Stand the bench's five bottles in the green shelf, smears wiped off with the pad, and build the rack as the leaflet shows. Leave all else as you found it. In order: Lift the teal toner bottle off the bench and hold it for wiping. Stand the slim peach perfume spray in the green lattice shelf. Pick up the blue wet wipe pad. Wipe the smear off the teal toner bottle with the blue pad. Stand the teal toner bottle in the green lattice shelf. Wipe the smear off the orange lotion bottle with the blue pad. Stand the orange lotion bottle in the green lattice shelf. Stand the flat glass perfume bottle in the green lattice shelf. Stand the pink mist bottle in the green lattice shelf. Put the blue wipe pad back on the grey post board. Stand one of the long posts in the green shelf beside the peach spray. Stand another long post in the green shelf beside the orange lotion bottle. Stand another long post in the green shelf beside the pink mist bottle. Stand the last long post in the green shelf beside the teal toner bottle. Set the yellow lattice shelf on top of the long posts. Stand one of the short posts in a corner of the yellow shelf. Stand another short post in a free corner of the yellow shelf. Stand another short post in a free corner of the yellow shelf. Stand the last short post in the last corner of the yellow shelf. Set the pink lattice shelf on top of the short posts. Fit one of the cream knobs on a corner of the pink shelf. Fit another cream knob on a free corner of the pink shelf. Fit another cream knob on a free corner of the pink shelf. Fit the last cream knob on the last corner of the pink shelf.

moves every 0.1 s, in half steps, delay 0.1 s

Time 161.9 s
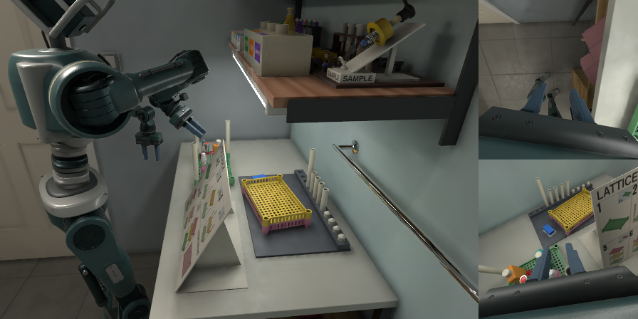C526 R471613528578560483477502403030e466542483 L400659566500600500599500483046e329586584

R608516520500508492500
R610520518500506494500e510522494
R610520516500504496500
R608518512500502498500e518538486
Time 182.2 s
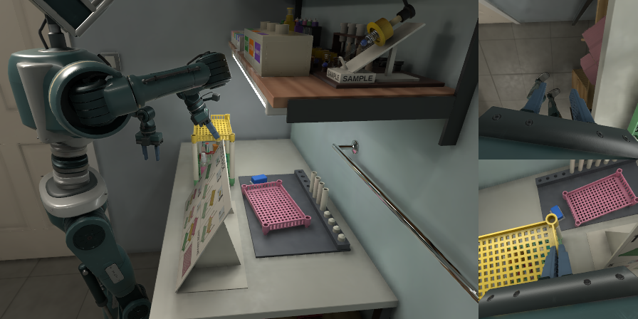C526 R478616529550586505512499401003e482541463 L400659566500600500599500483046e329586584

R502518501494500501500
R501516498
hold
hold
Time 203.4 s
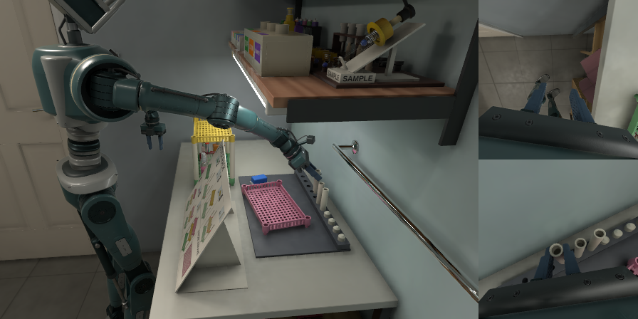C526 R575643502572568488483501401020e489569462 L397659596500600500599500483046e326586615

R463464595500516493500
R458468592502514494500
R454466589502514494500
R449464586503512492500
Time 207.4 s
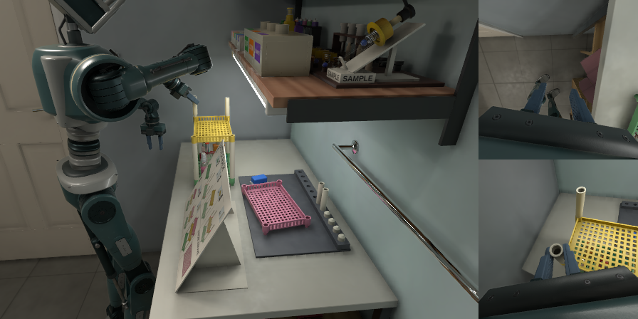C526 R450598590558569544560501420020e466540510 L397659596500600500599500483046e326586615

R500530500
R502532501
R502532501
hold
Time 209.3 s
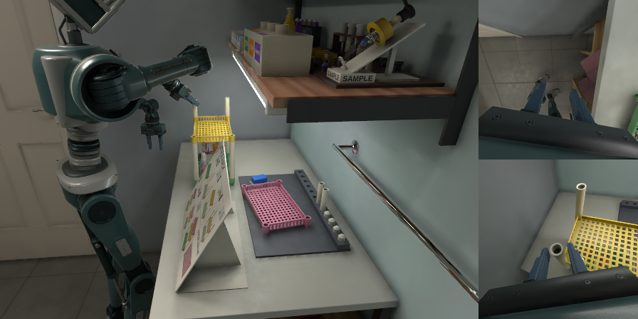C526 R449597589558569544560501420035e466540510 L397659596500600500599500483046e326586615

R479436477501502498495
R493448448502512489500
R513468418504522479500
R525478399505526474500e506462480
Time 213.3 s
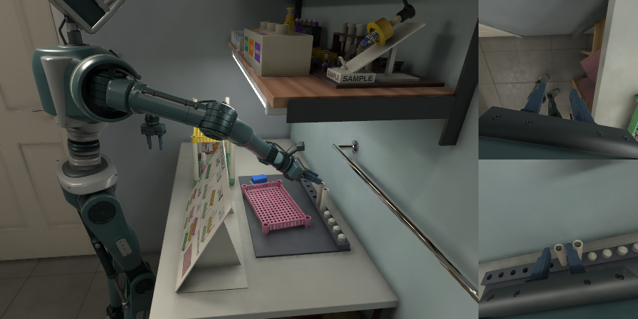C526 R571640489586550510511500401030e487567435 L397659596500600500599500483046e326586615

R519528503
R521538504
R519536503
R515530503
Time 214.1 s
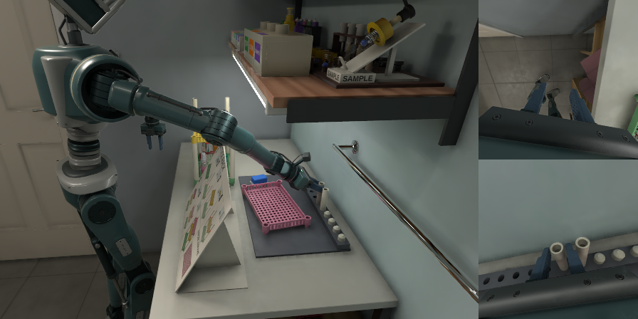C526 R577650490586550510511501401030e487575444 L397659596500600500599500483046e326586615

hold
R500500500500500500470
hold
hold
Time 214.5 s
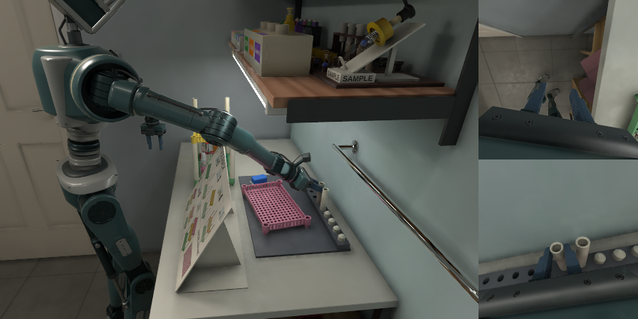C526 R577650490586550510511501401021e487576445 L397659596500600500599500483046e326586615

hold
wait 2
R500492500
R500484500
R500470500e505472489
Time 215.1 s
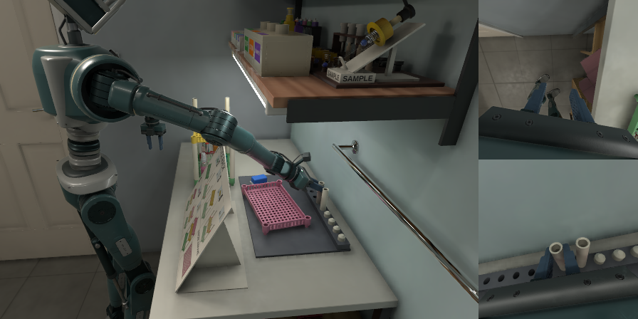C526 R577649490586550510511501401020e487575444 L397659596500600500599500483046e326586615

R497456505500498500500
R480438527500488496500
R457428551499474490500
R442422560500464488500
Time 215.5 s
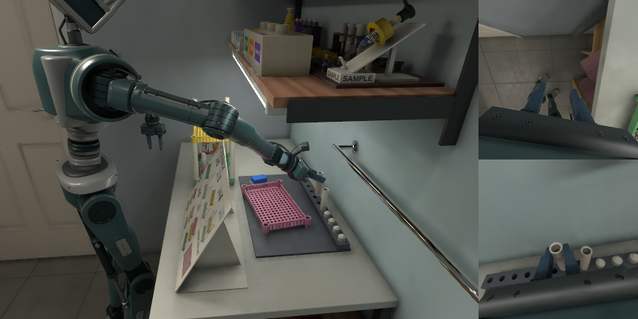C526 R574639494586548515518500402020e488569440 L397659596500600500599500483046e326586615

R432426558500462493500
R424432556499462497500
R421438556497462501500
R419444559497462501500
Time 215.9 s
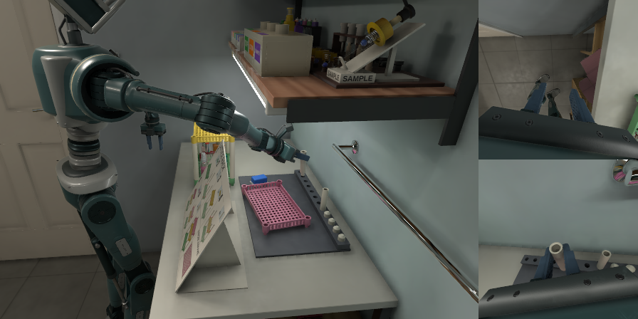C526 R559623506581544538543498410020e486560428 L397659596500600500599500483046e326586615

R417448566497464501500e494466480
R416452567498464499500e496472488
R416454567498466496500e500478493
R412454562498466492500e495482492
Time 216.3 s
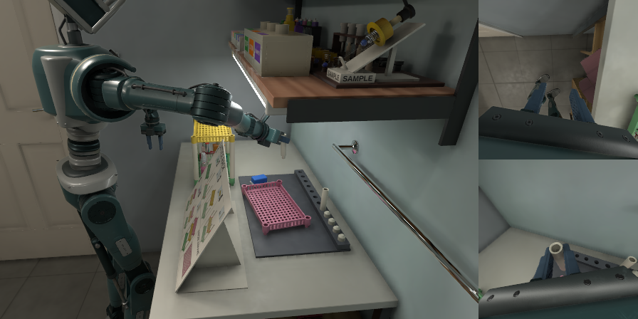C526 R538610521567544559568495427020e484553423 L397659596500600500599500483046e326586615

R409454553498470492500e497482493
R405452541499474494500e494482491
R402452530499480497500e494480494
R399458523499490502500
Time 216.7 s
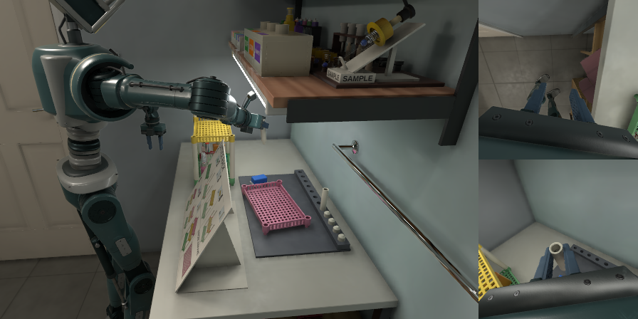C526 R518600530557542571580491441020e483549421 L397660596500600499599500483046e326586615

R402458520500498507500
R409466515499504513500
R424474511499508516500
R445482507499508513500
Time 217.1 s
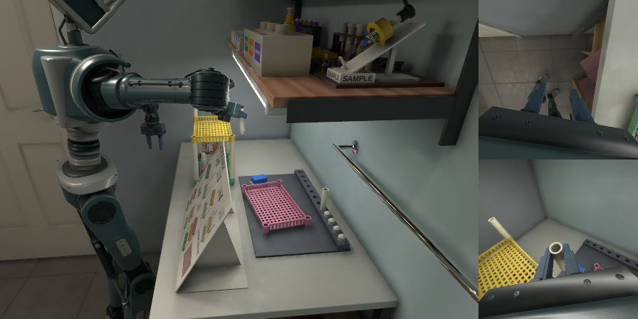C526 R498593533554547569580497440020e484544424 L397659596500600500599500483046e326586615

R466490504499506509500
R483496504
hold
hold
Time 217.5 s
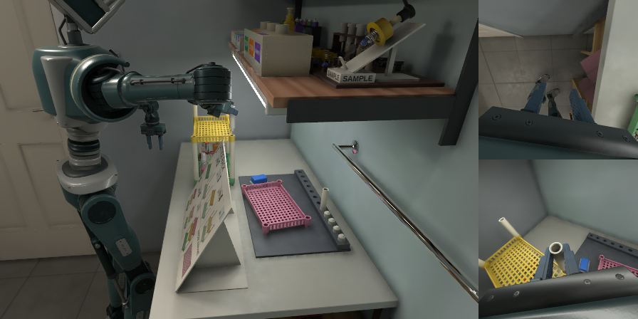C526 R494591533554550568578500438020e485543426 L397659596500600500599500483046e326586615

hold
R501510498501500503500
R501520498
R501522498502500501500
R500520500
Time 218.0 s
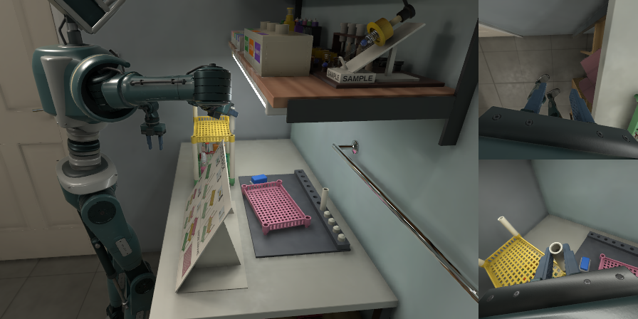C526 R494593533554550568578501438020e485544426 L397659596500600500599500483046e326586615

R500518500
R500520500
R500524500
R500530500
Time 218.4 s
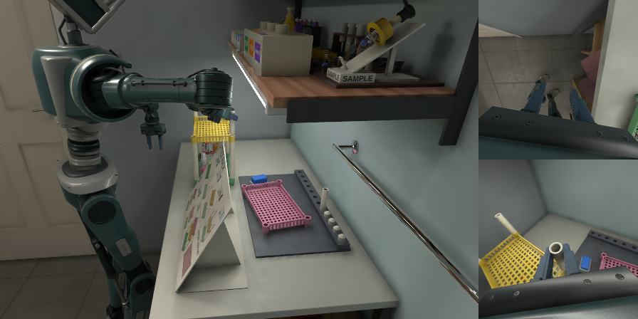C526 R494597533554549569578501438020e485546427 L397659596500600500599500483046e326586615

R502532501
R502530501
R500526500
hold
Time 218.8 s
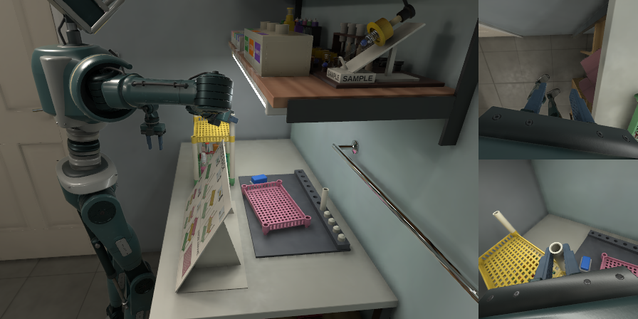C526 R494599533554548569578501438020e486548427 L397659596500600500599500483046e326586615

hold
R500514500
R500504500
R500502500
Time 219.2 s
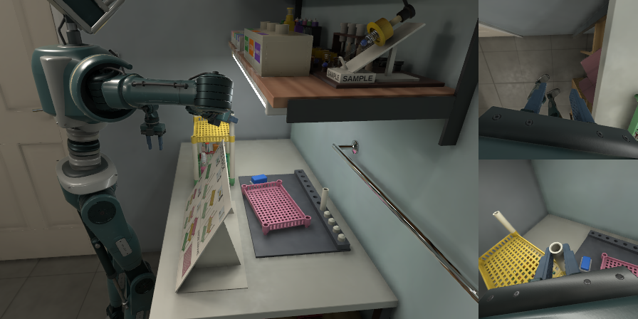C526 R494599533554548569578501438020e486548427 L397659596500600500599500483046e326586615

R500502500498500503515
hold
hold
hold
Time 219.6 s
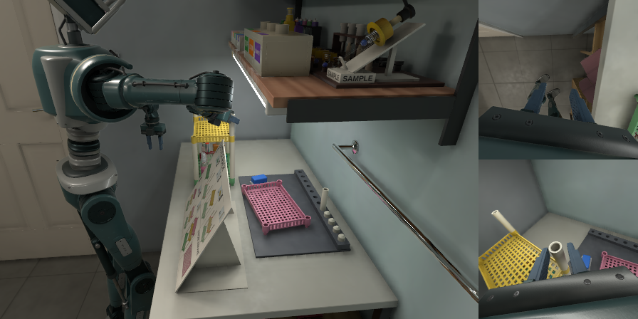C526 R494599533554550568578502438035e486548427 L397659596500600500599500483046e326586615

hold
hold
R495486492
R488468485
R482448476e484476473
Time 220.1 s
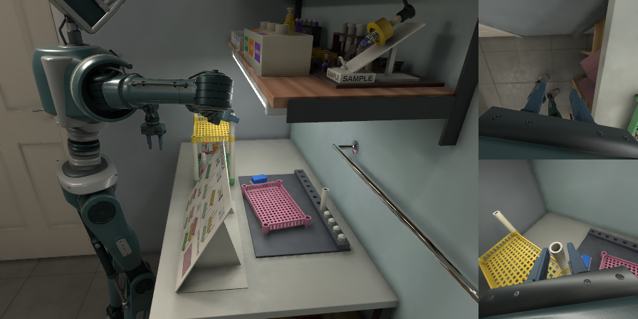C526 R493596532553550568578502438035e485546425 L397659596500600500599500483046e326586615

R485440471499502497495e481472466
R526454474501510491500
R572478480503520485500
R592514476503526485500
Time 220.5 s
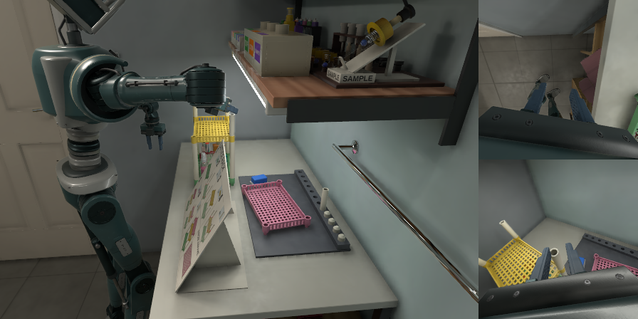C526 R498587526561546564573497432030e482543420 L397659596500600500599500483046e326586615

R585544467503528488500
R582558462503528492500
R582556462502528497500
R586548463503526502500e504512505
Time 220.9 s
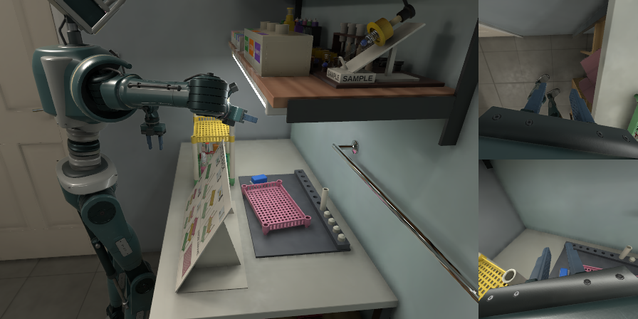C526 R514596520574541553560495420030e483548420 L397659596500600500599500483046e326586615

R589540462503524507500e503502507
R589536458501524510500
R587536454500524512500
R581540445500524512500
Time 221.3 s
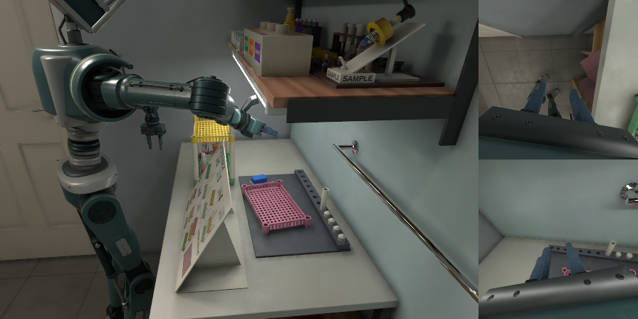C526 R533604512581545539544499410030e483549422 L397659596500600500599500483046e326586615

R572544437500526512500
R563550431498528511500
R559556434497528508500
R558562435500530504500
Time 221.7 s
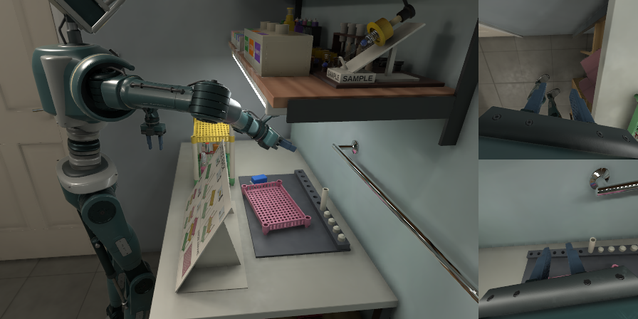C526 R550616497583552520523501403030e484553422 L397659596500600500599500483046e326586615

R559562438499530502500
R560564444498532499500e517524544
R560564451499532497500
R557560460499530497500
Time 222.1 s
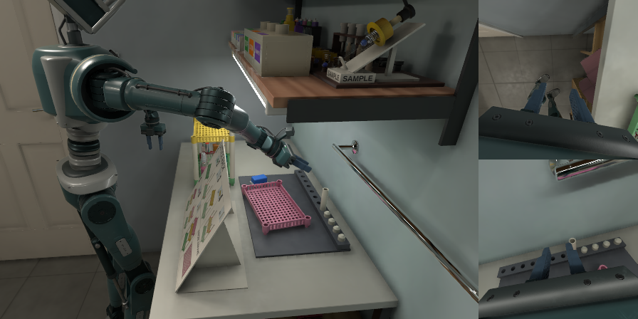C526 R564630485585552500500501400030e487558431 L397659596500600500599500483046e326586615

R548552469499526497500
R535538480499518497500
R522522488501512498500
R510510495
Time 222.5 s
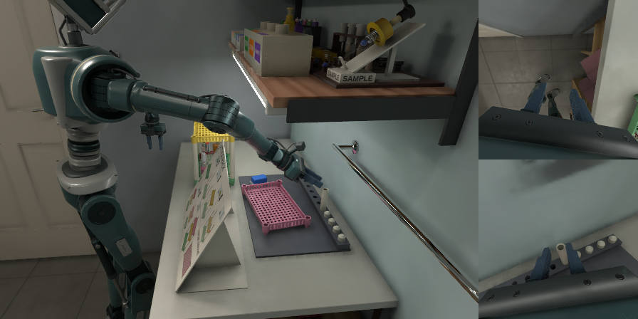C526 R572639480585551488486501401030e488564439 L397659596500600500599500483046e326586615

hold
hold
hold
hold
R508516498498500499500
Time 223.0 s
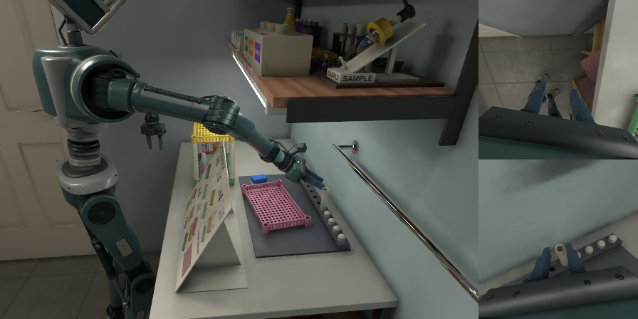C526 R572639480585551487485501401030e488565440 L397659596500600500599500483046e326586615

R517530496
R521538497
R521534497
R516530498
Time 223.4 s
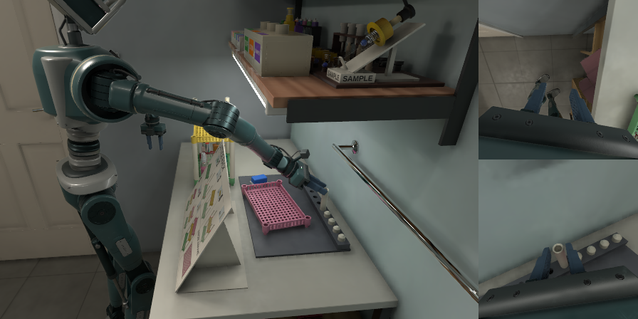C526 R576647479585550487485500401030e488571446 L397659596500600500599500483046e326586615

R513524499
R508516498
R504508500
hold
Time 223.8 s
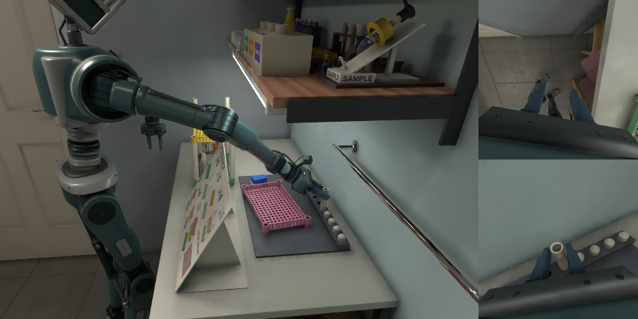C526 R578650479585550487485500401030e488574449 L397659596500600500599500483046e326586615

hold
R500500500500500500470
hold
hold
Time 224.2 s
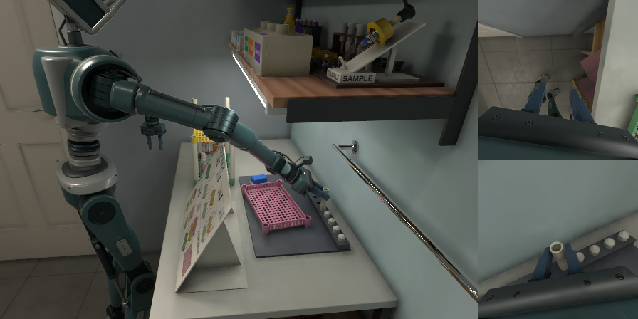C526 R578651479585550487485500401021e487574449 L397659596500600500599500483046e326586615

hold
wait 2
R500492500
R500482500
R500468500
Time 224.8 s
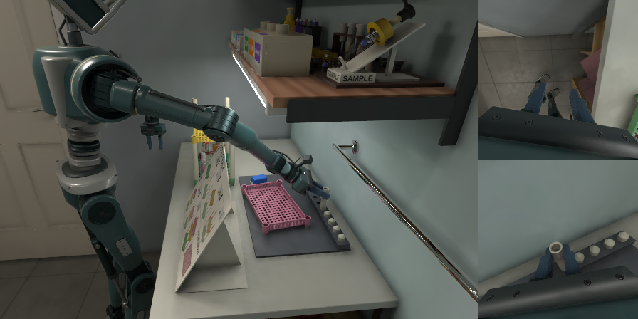C526 R578649479585550487485500401020e488574448 L397659596500600500599500483046e326586615

R498458503500498500500
R475442527501484503500e506448461
R450432548500472504500
R432432558500468504500
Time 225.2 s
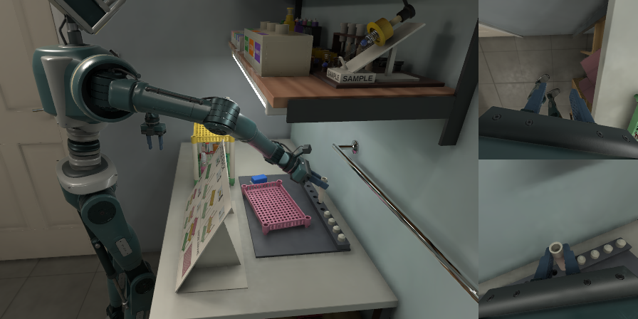C526 R575639483586551494492500400020e488567443 L397659596500600500599500483046e326586615

R422438559500468507500
R418442557500470507500
R413444553500472507500
R410448551502476508500
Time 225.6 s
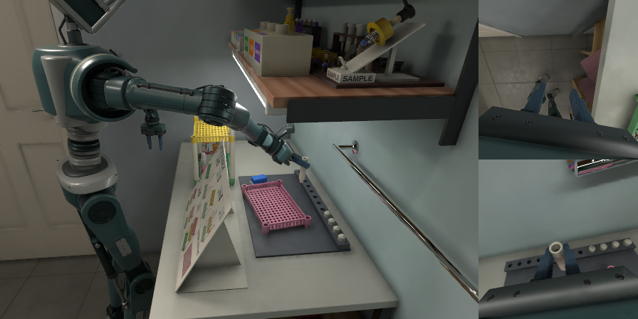C526 R558625495583555513515500401020e487556430 L397659596500600500599500483046e326586615

R406452549502478508500e488470471 Le500500500
R404456545501480510500
R401458543501482510500
R400458540501482510500
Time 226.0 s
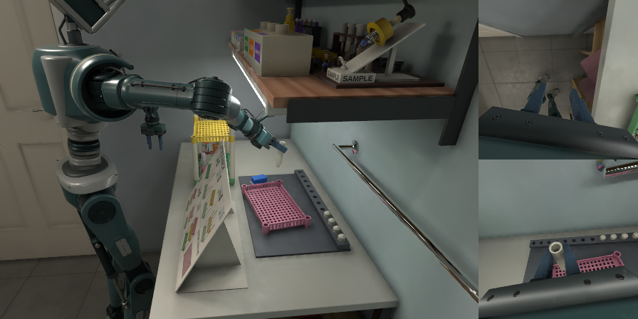C526 R538615504576560526530503405020e484550423 L397659596500600500599500483046e326586615

R400458538501484510500
R399458535501486510500
R400458533501488510500e501476506
R402452530502490511500
